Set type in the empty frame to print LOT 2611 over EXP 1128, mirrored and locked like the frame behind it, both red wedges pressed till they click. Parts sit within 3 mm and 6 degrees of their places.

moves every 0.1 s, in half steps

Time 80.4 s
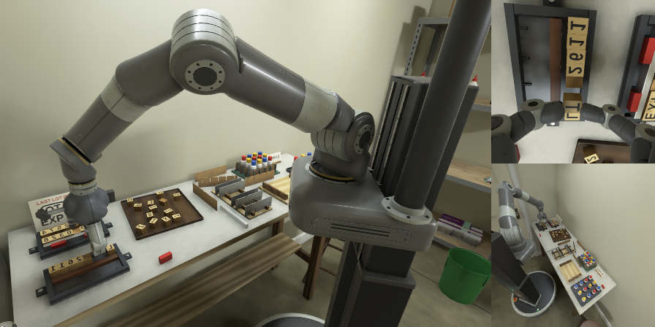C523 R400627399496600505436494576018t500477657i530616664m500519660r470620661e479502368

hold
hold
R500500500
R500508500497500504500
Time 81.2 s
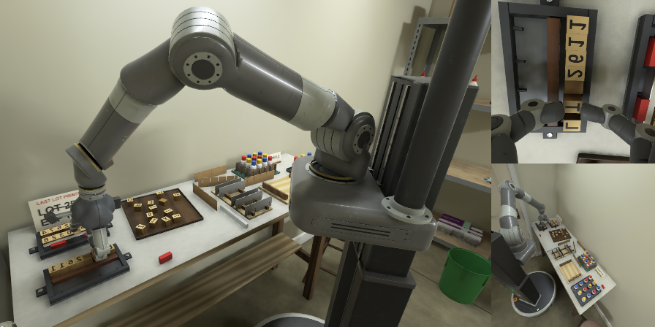C523 R400633399489599498435494576018t500477657i530616664m500519660r470620661e478501372

R497512499497500504500
R496502500
R494500501
hold
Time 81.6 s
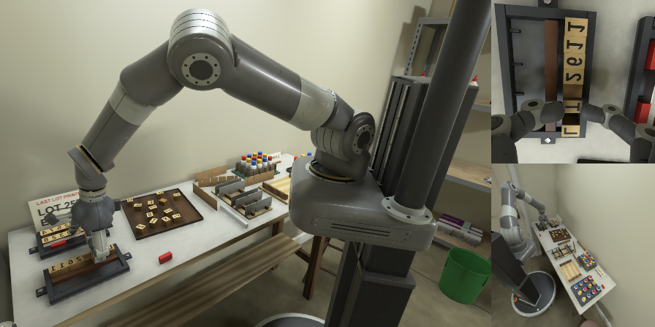C523 R399634399488599498435494576018t500477657i530616664m500519660r470620661e477501373

hold
R500500500t500501500m500499500
hold
hold
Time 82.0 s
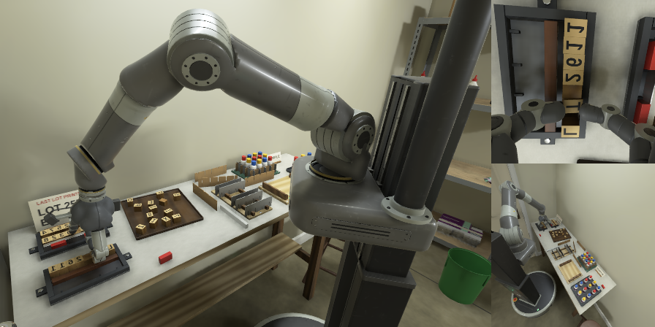C523 R399634399488599498435494576016t500478657i530616664m500518659r470620661e477501373

Rt500501500
Rm500499500
Ri500501499m500499500
Rt500499500i500504497m500502500r500502498
Rt500498500i500507494m500505501r500504496
Rt500497500i500507494m500505501r500505496
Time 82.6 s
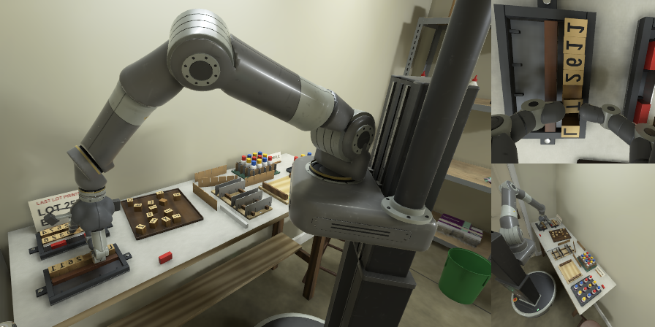C523 R399634399488599498435494576017t500478658i530619662m500518659r470620661e477502373

hold
hold
hold
R500496500
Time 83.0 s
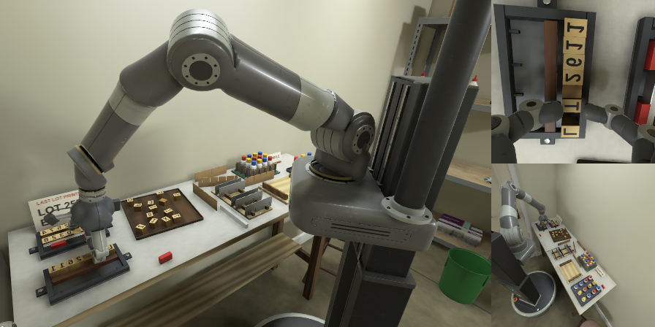C523 R399634399488599498435494576023t500476657i530624657m500522660r470625657e477502373

R501490502500502500500
R501486506500504500500
R500488509500504500500
hold
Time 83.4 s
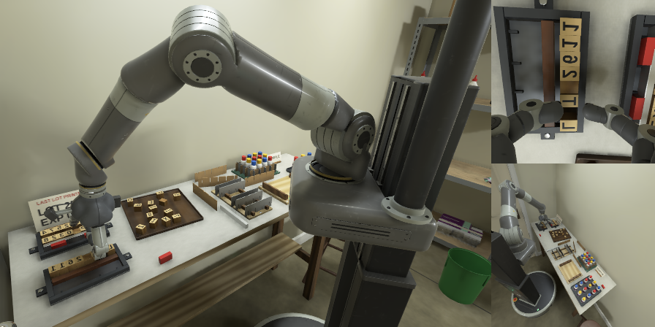C523 R399632400488599498437494578023t500476657i530624657m500522660r470625657e478500373

hold
hold
R499486529497520504500t500501500m500499500
R497474563496542506500
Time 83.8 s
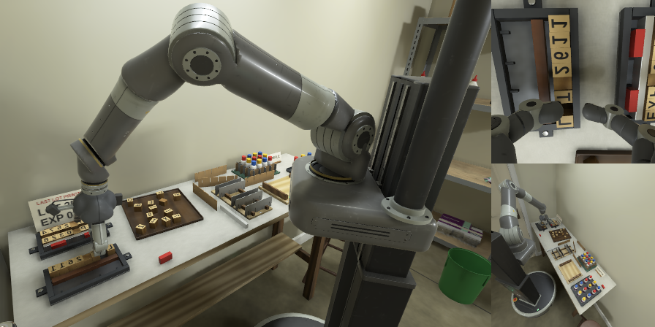C523 R398630405486599498446494584022t500476657i530624657m500521660r470625657e478499374

R496472593495558509500e497494512
R495480605495568509500
R493488610496572511500
R495496614499574512500
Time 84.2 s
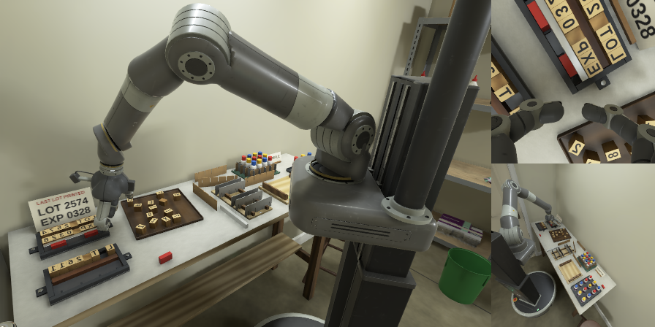C523 R397626428479598504496495600021t500476657i530624657m500521660r470625657e476499377

R495498614501574511500
R493500610503574510500
R491504606505570511500
R494508603507568510500e476566496
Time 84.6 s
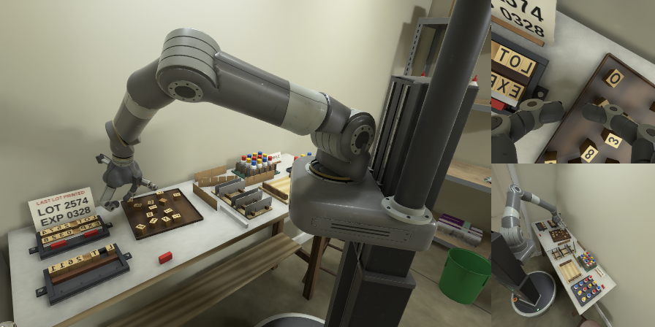C523 R396626450478596516544495590021t500476657i530624657m500521660r470625657e471508379

R493512592507562510500e477570498
R494516576506552508500e478568504
R496514557504538505500
R498510537504524503500
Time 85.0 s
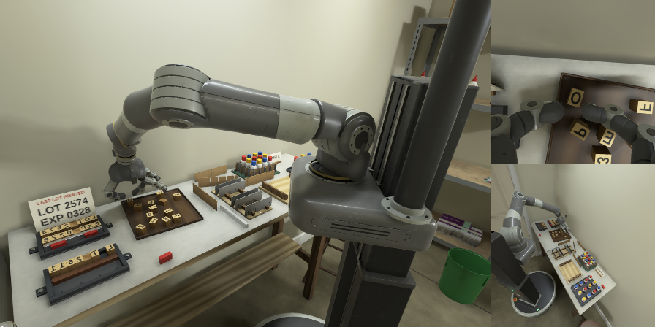C523 R395629467483594528576495565021t500477657i530624657m500521660r470625657e467522380

R497504517504510503500
R500500504
R502500499
R502500499500500500500
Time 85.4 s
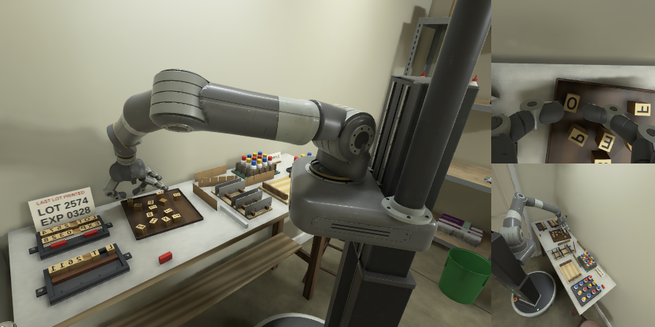C523 R395630469483594530579495562021t500477657i530624657m500521660r470625657e466524380

R500502500
R500506500
R500514500
R498518501
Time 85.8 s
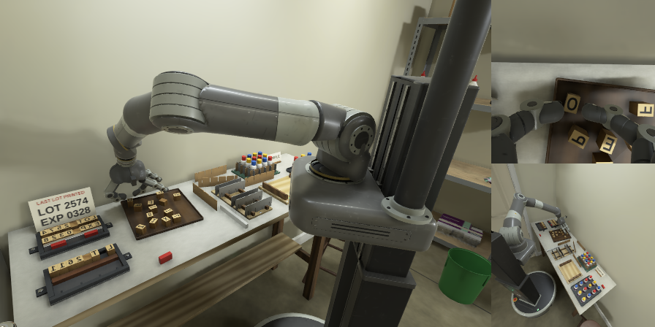C523 R395631469483594530579495561021t500477657i530624657m500521660r470625657e466525381

R498520501
R500516500
R500510500
hold
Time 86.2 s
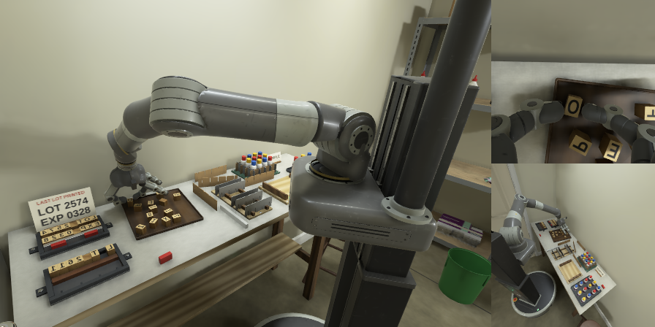C523 R395635469483594530579495561021t500477657i530624657m500521660r470625657e465527381

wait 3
Rt500504500m500496500
Rm500495500
Rt500504500m500495500
Rt500504500m500496500
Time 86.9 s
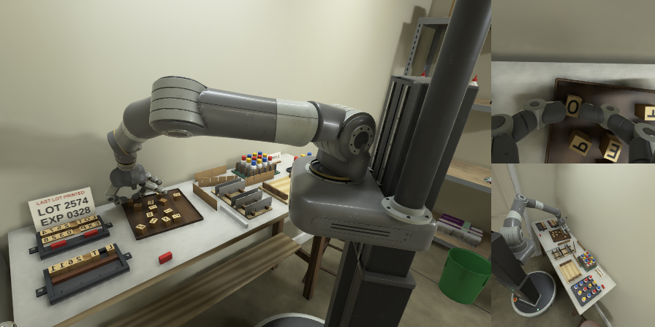C523 R395635470483594530579495561014t500480657i530624657m500517660r470625657e465527381

hold
Rt500499500m500499499
Ri500497503m500498498r500496503
Rt500500499i500495504m500497498r500495504
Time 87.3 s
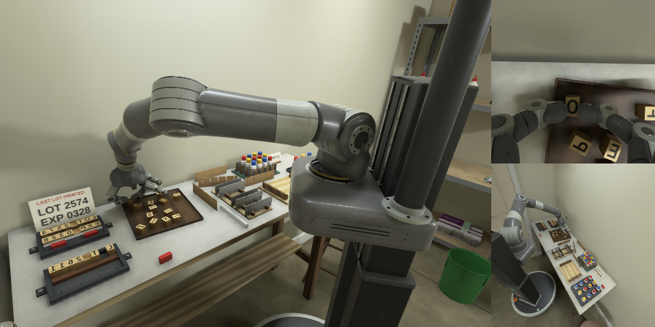C523 R395635470483594530579495561012t500480658i530624658m500515660r470624658e465527381

R500498500i500494505m500498500r500494505
R503492496
R507482492i500498502r500497503
R521466474i500498501
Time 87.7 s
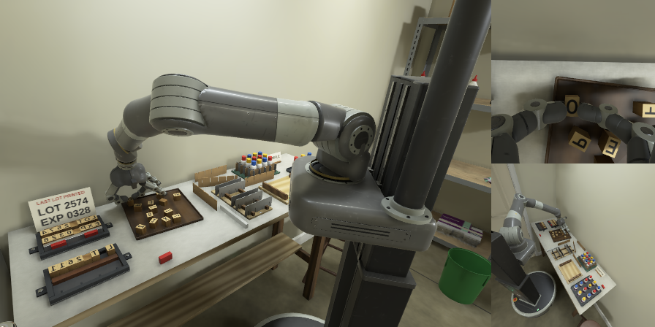C523 R396633469483594530579495561012t500480658i530618662m500515660r470618662e466526380

R536456454i500498501m500498499r500498501
R550460434r500501499
R557474424r500501499
R541504438r500499500e533490444
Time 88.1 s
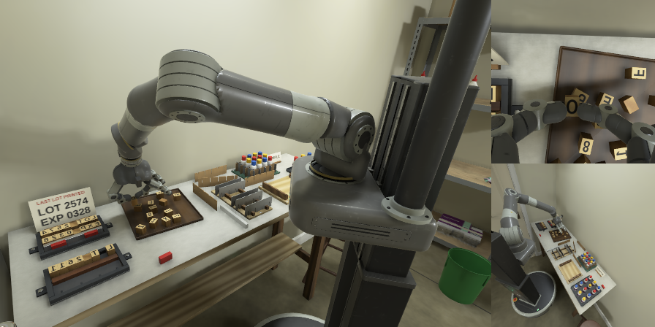C523 R404626458482594530579495562012t500480658i530616663m500515660r470617663e474515367

R522528463
R503536488
R494532505499500498500
R495524507
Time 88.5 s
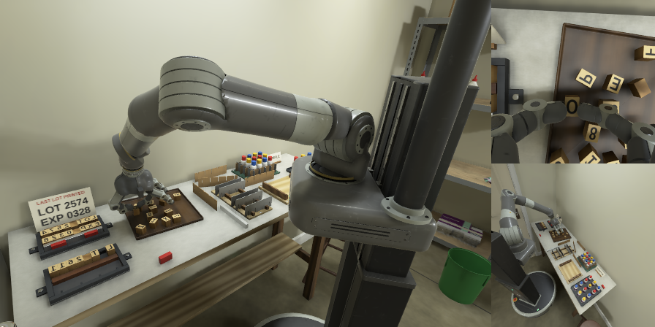C523 R407631451483594530579495561012t500480658i530616663m500515660r470616664e475519364

R499520503
R500514500
R500510500
hold
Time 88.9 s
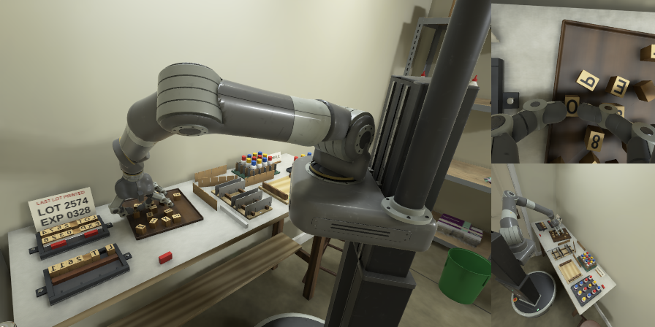C523 R407635452483594530579495561012t500480657i530616663m500515660r470616664e474521365

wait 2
Rt500501500m500499500
Rt500500499m500499500
Rt500498500m500502500
Rt500497500m500503500
Rt500495500m500505500
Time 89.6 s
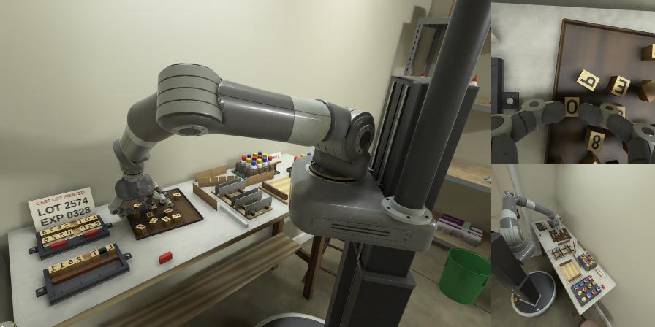C523 R407635451483594530579495561016t500478657i530616663m500517660r470616664e474521365

Ri500504497m500507500r500504497
Ri500506495r500507495
Ri500506495m500503500
Ri500505496r500505496
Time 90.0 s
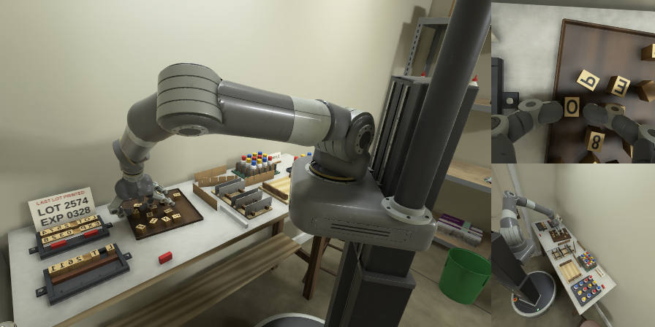C523 R407635452483594530579495561024t500475657i530621659m500523660r470622659e474521365

Rt500500501
R500498500
R500496500r500501499
R500490500
R500486500500498500500
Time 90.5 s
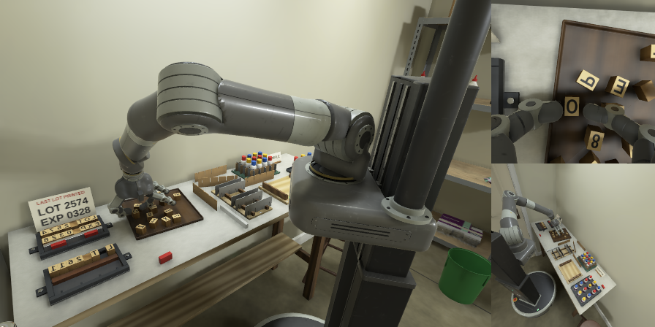C523 R407634451483594530579495561024t500475658i530624657m500523660r470624657e474520365

R500480500499488498500
R501476502496474495500
R502478504492456493500
R502486504492436488500
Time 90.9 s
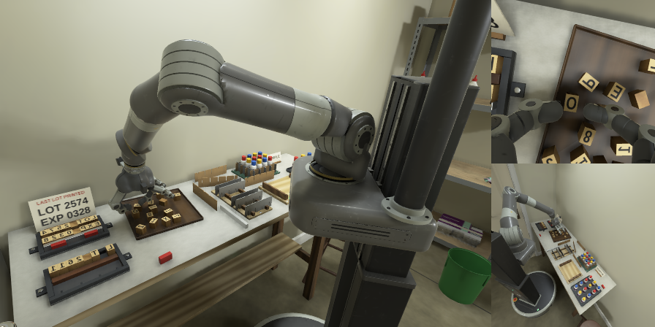C523 R407630451481595525569494572024t500475658i530624657m500523660r470624657e474511371

R502492504492424484500e489446579
R499496503493418481500e487462579
R498498501495416480500
R499498503498414481500
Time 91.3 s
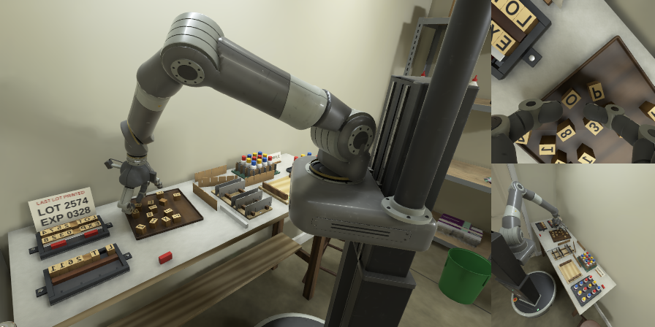C523 R407629451484598508508493599024t500475658i530624657m500523660r470624657e472501388

R498500501500416482500
R500504500505420482500
R499506498506428484500e491510518
R499506498504448489500
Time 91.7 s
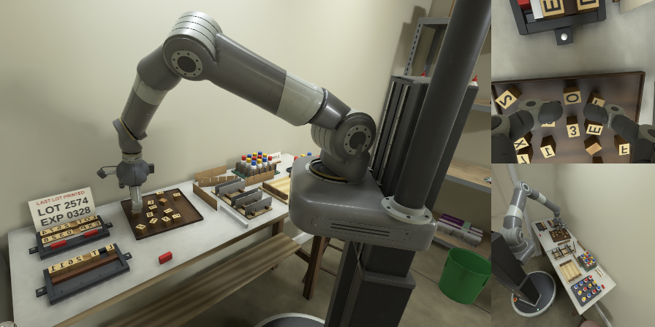C523 R407629452493600504454494589024t500475658i530624657m500523660r470624657e470501396

R500506500504470494500
hold
R500500500500498500500
hold
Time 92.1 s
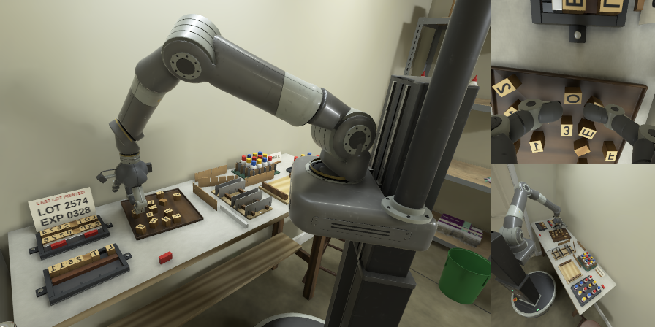C523 R407630451497600504437494577024t500475658i530624657m500523660r470624657e470501397

hold
R499506498
R497514499
R497520499
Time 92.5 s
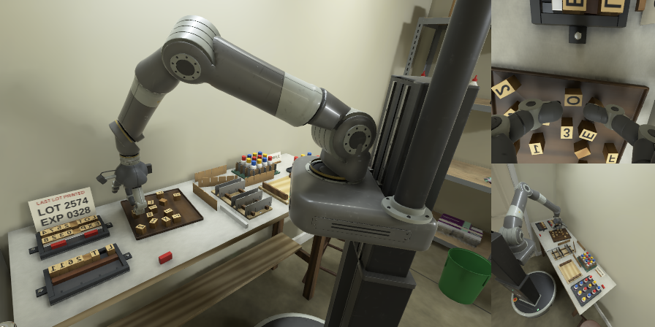C523 R407631451497600504437494578024t500475658i530624657m500523660r470624657e469502397

R498520501
R500514500
R500508500
R500504500
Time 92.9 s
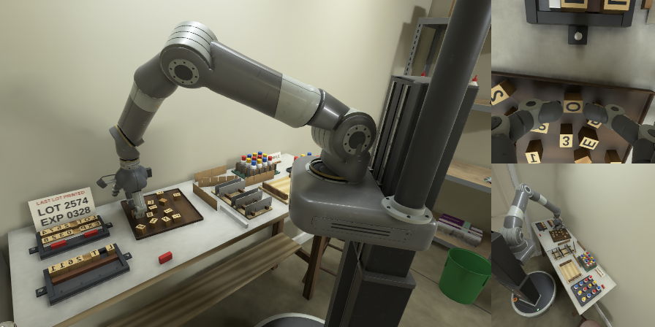C523 R407634451497600504437494578024t500475658i530624657m500523660r470624657e468504398

hold
hold
Rt500504500m500495500
Rt500505500
hold
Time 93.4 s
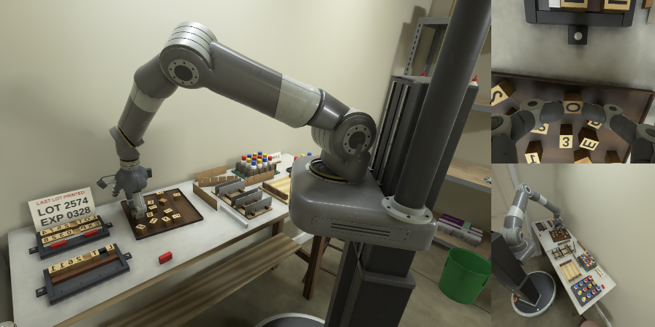C523 R407635451496600504437494578019t500478658i530624657m500519660r470624657e468504398

Rt500501499i500498502m500498499r500498502
Ri500496504r500496504
Ri500494505r500495505
Ri500496503r500495504
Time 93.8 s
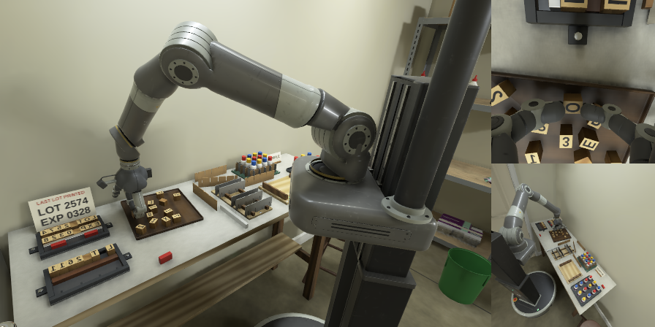C523 R407635451496600504437494578018t500478658i530621660m500519660r470622660e468504398

R501492502m500498499r500499501
R500480500t500501500i500498501
R499464489500498500500
R498454472
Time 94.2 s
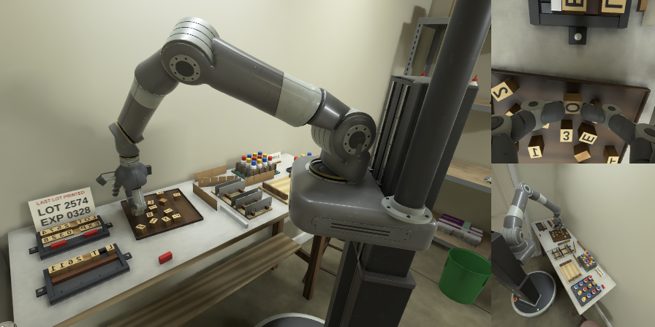C523 R407631451496600504437494577018t500478658i530617663m500519660r470620661e469502397

R495448443
R493452417
R493468397
R493484388e526496430
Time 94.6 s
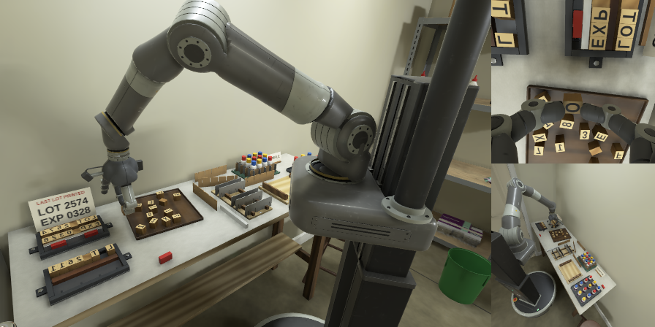C523 R405621434496600504437494577018t500478658i530617663m500519660r470620661e475495386

R491498384e524508429
R490508387500498500500
R492522400
R493532417
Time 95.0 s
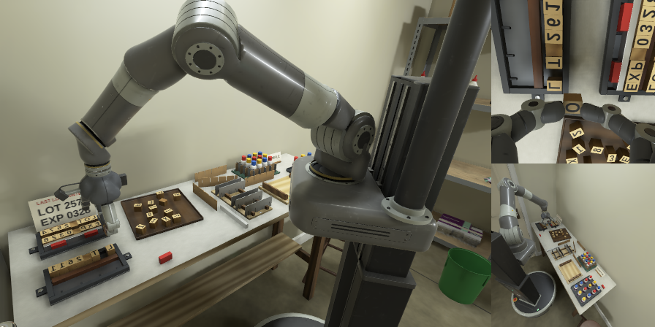C523 R403623410496600505436494577018t500478658i530617663m500519660r470620661e480497372

R495530443
R497522466
R499510485
hold
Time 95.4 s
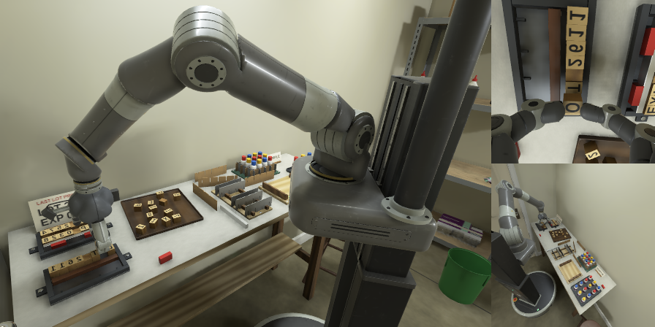C523 R402628401496600505436494577018t500478658i530617663m500519660r470620661e480501368

hold
hold
R501502502495500504500
R504502505491500509500
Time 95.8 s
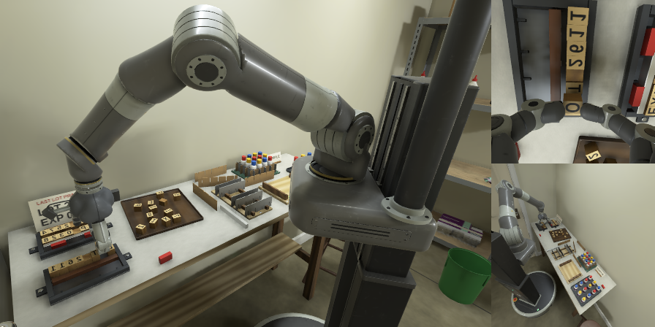C523 R402628401496600504436494577018t500478658i530617663m500519660r470620661e480500369

R505502506488500512500
R504502505488500512500
R504504505487500515500
R507506505487500515500
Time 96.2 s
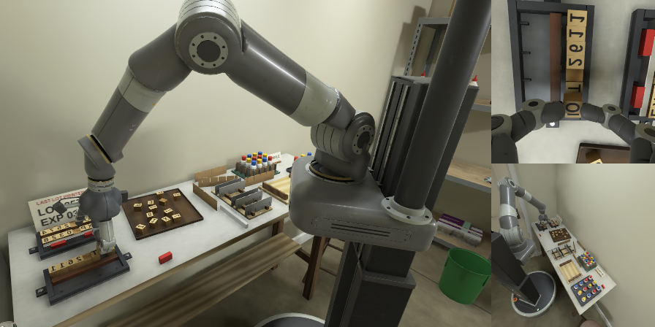C523 R403629401485599494436495577018t500478658i530617663m500519660r470620661e480494376

R508502507492500511500
R505500506499500503500
R500502500506500490500
R496504495514500482500
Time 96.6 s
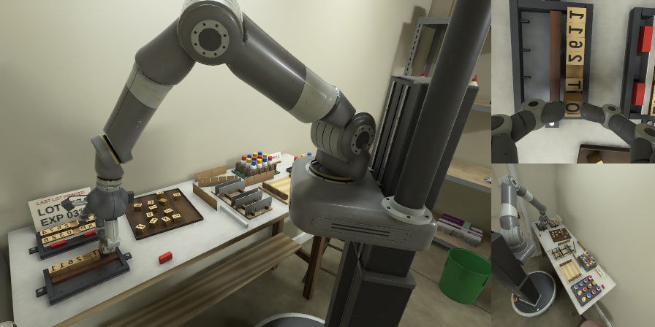C523 R404629402482598492437495577018t500478658i530617663m500519660r470620661e480492378

R495506494516500481500
R496506495513500485500
R497508499511500490500
R497510499508500494500
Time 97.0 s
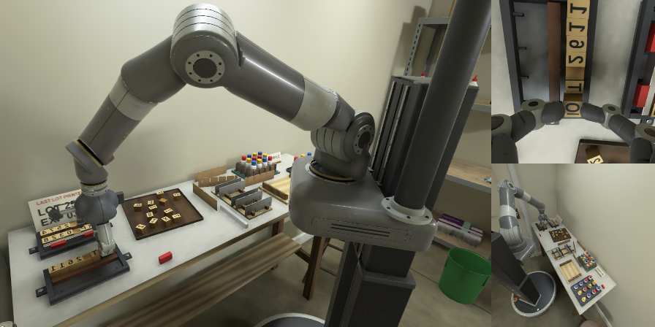C523 R403630402494600502436495577018t500478658i530617663m500519660r470620661e479501370

R497512499505500496500
R498514501
R496514502
R496514502
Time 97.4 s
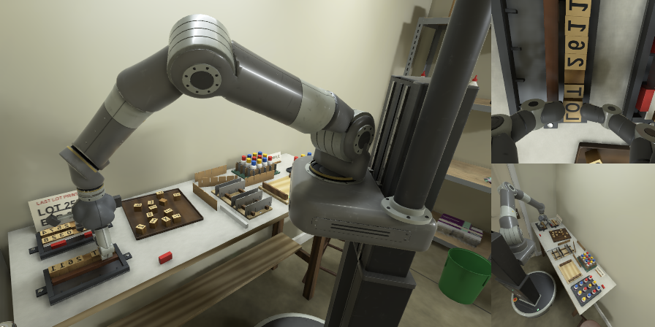C523 R403634402497600505436494577018t500478658i530617663m500519660r470620661e478504369

hold
hold
hold
R501500502
Ri500500501
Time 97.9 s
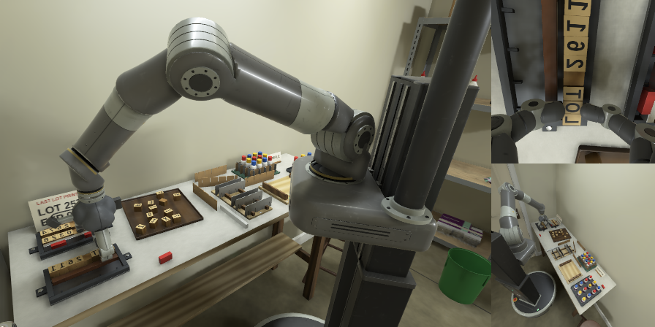C523 R402635402497600505436494577018t500478658i530617663m500519660r470620661e477505369

Ri500500501m500499500
Rt500499500i500499500m500501500
Rt500497500i500502498m500502500
Ri500502498m500503500
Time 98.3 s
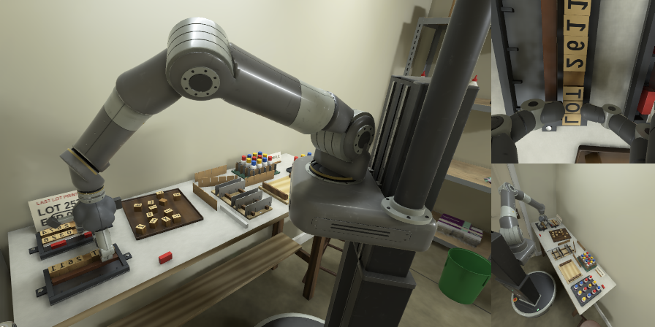C523 R402635402497600505436494577019t500477658i530615665m500520660r470620661e477505369

Rt500498500i500506495m500503500r500502498
Ri500508493r500503497
Ri500508493
Ri500509492r500505496
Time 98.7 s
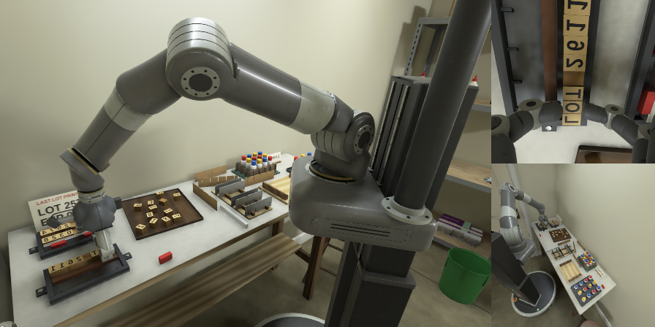C523 R402635402497600505436494577024t500475658i530617663m500522660r470620661e477505369

R500496500i500509492
R500494500i500505496
R499490498500504500500i500505496
R501488497500510500500i500502498
